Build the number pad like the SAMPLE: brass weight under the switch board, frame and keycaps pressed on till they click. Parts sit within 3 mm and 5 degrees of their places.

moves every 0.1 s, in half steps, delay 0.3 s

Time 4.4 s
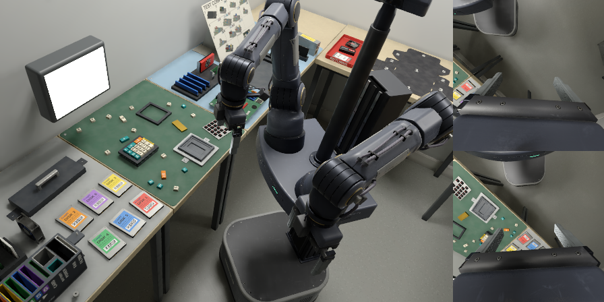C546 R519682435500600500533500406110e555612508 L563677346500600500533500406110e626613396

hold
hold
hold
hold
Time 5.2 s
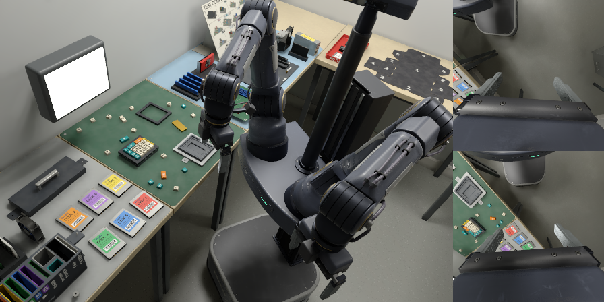C546 R511682419500600500543500410110e536612493 L564677335500600500542500409110e620613390

R497506516500504500460
R492518531500510500460
R485534558498518499500
R479550584498524499460
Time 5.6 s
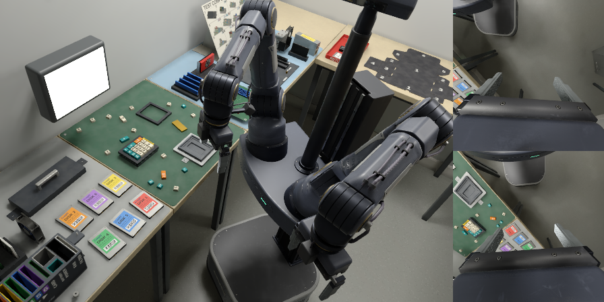C546 R511682420500600501542500409110e536612493 L564677335500600500542500409110e620613390

R471564606500532500460
R469574620500536500469
R467578626500538500500
R466580628500540500500
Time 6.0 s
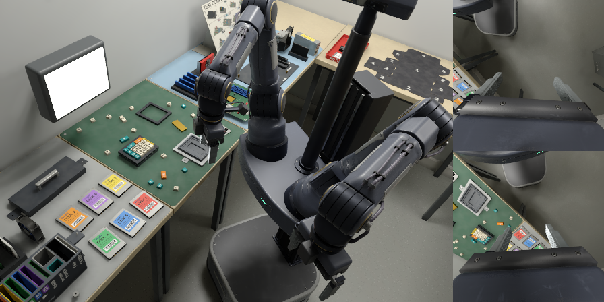C546 R507691433501600500529500404070e537612501 L564677335500600500542500409110e620613390

R466578623502538501500
R466576623501538503500
R467576626499538502500
R467578626500538500500
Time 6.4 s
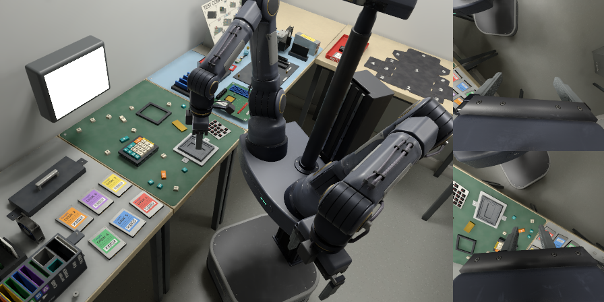C546 R500708459501600499501499400042e539612514 L564677335500600500542500409110e620613390

R467578626502538501500
R465580625502540501500
R466578623502538501500
R463576625502538501500
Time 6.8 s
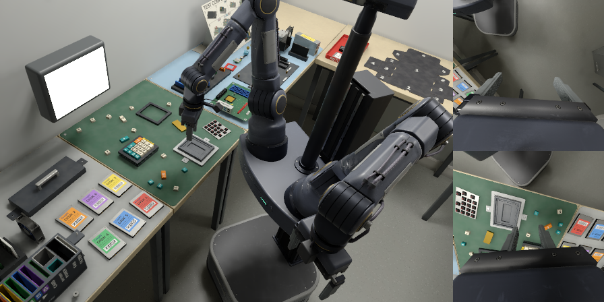C546 R493724485501600499474499404042e540613520 L564677335500600500542500409110e620613390

R463570625501538503500
R466560622499538502500
R469542614500534500500
R473528596502528501500
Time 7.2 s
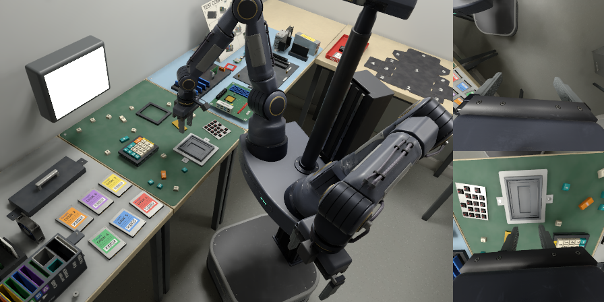C546 R487739508501600500451500413042e530615518 L564677335500600500542500409110e620613390

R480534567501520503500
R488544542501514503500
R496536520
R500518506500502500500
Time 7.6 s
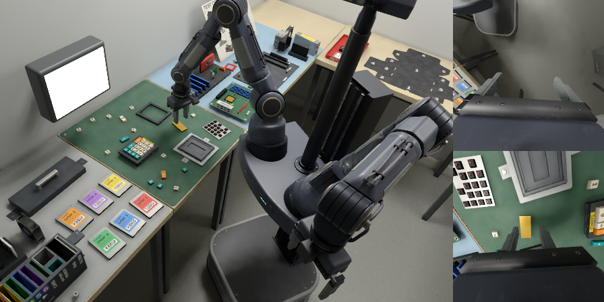C546 R481750533500600500429500429042e518622521 L564677336500600500542500409110e620613390

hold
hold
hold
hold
